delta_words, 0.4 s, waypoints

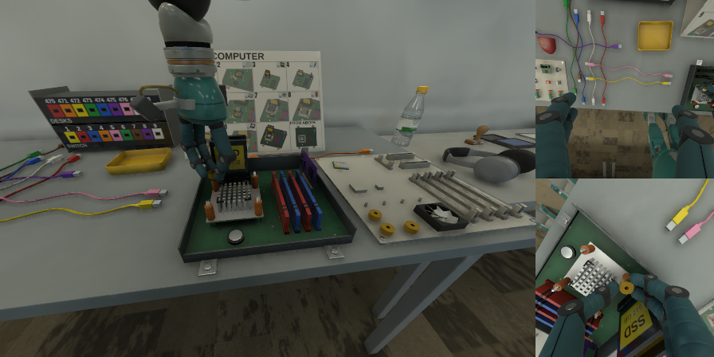R -98 161 276, 0 100 1, -79 -1 62, 14, tips 0 -16 145, 12 15 147, -12 16 147. L -425 -78 259, -1 100 0, 99 1 14, 126, tips 0 75 145, 12 -74 147, -12 -74 147. Base. Head -8 33. Camera 235, 0 54 84, 100 0 0

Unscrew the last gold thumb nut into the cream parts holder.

R right 1 ccw 11 close 14t500513494i500490496m500489496 L right 0 B500500500
